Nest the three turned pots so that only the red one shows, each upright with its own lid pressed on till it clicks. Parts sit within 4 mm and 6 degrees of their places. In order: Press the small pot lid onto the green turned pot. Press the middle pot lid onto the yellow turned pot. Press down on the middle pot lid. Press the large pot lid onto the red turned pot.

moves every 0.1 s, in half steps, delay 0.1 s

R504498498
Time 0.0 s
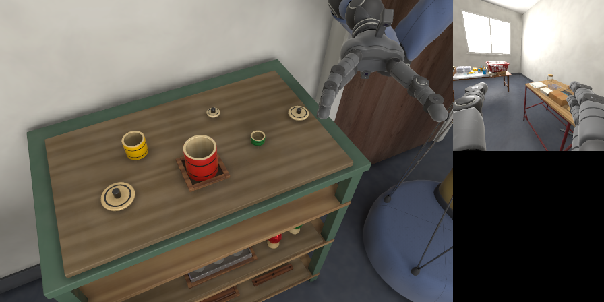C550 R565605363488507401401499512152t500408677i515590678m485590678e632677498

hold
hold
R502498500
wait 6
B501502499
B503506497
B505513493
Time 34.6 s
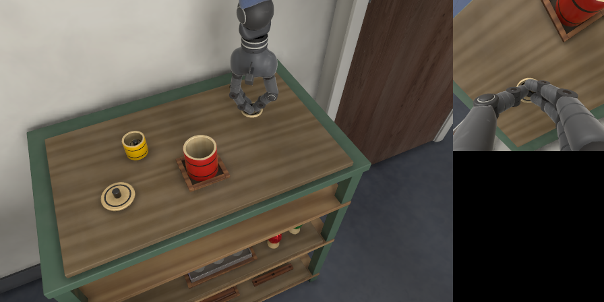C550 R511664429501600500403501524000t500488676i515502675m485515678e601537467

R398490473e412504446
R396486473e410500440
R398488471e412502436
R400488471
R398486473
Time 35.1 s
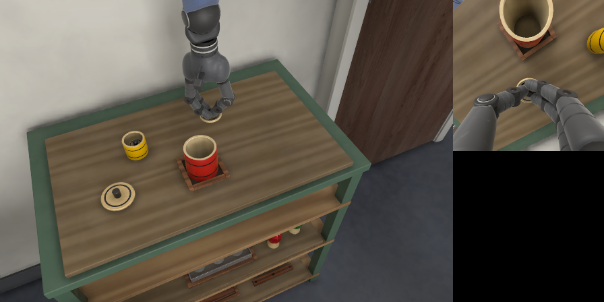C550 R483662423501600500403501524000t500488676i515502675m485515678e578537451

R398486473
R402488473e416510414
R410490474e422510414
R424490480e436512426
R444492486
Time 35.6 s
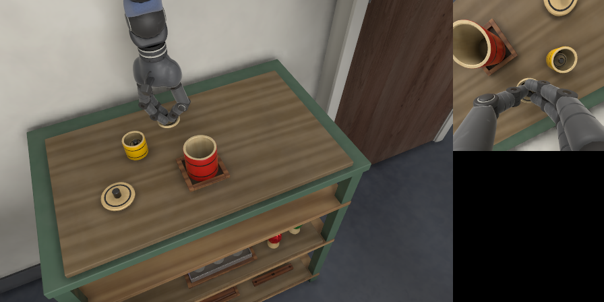C550 R457660417501600500403501524000t500488676i515502675m485515678e558539430

R464492490
R482494494
R494496496
R500496498500500502500
hold
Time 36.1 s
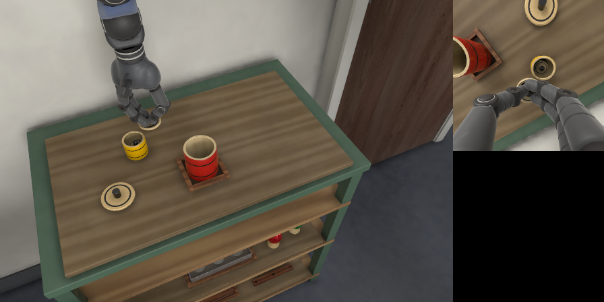C550 R450659415500600500403500524000t500488676i515502675m485515678e554540425

hold
hold
Rt500510496m500486494
hold
hold
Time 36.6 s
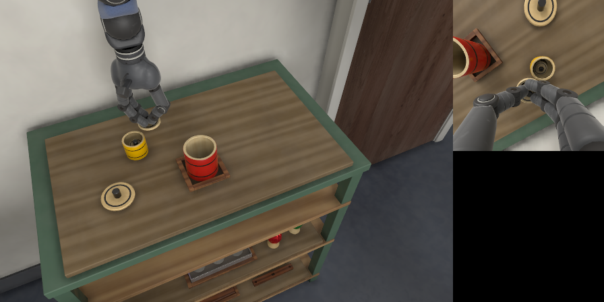C550 R450659415500600500403500524000t500488676i515502675m485515678e554540425

hold
R496498492
R490498484
R478500472
R470502462
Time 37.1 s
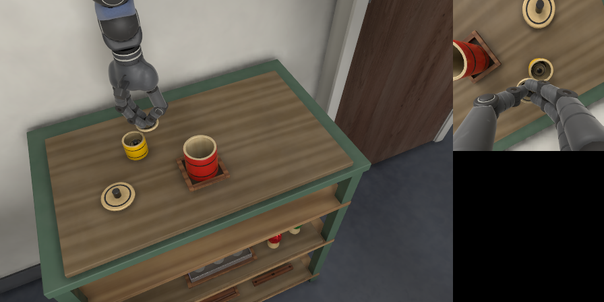C550 R447659413500600500403500524000t500488676i515502675m485514678e552541422

R468504460
R474504466
R482504478
R490506486
R496508492
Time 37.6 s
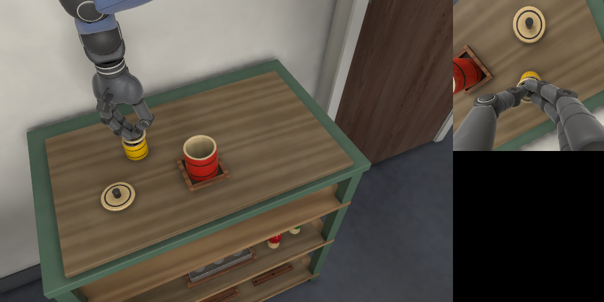C550 R441661406500600500403500524000t500488676i515502675m485515678e547543413

R500512494
R502512498
R504510498
R504508498
R504512498
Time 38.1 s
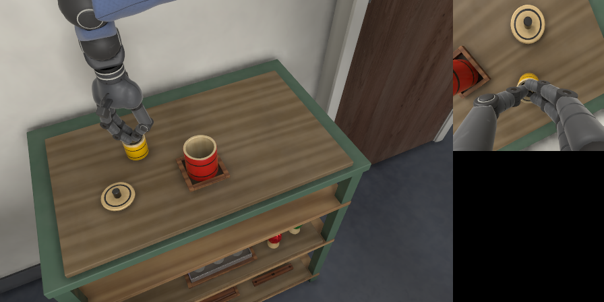C550 R440664405500600500403500524000t500488676i515502675m485514678e545546411

hold
hold
R502506498
R502502498
R504500498
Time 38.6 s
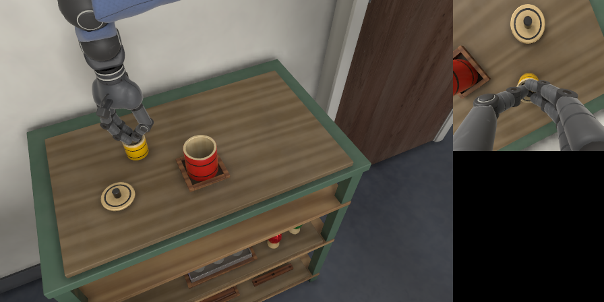C550 R440664405500600500403500524000t500488676i515502675m485515678e545546411

R504496498
hold
hold
R504492498
R504486498
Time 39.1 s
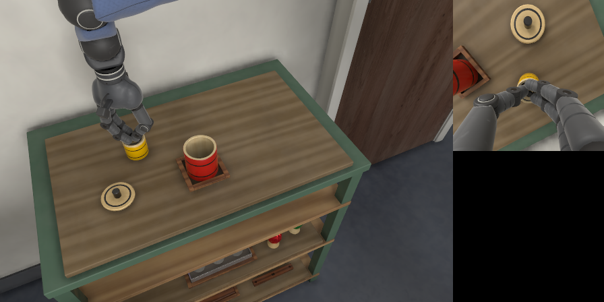C550 R440664405500600500403500524000t500488676i515502675m485515678e546546411

R504474496e494488490
R508464494
R522452492
R538444488
R558440484
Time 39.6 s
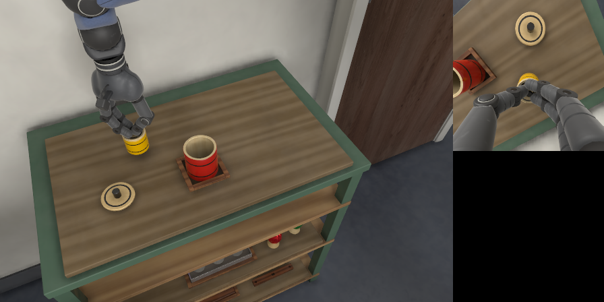C550 R443657405499600500403499524000t500488676i515502675m485515678e548540415

R574440478500498498500e540444552
R582446478e544438550
R578450476
R566460480
R552468484
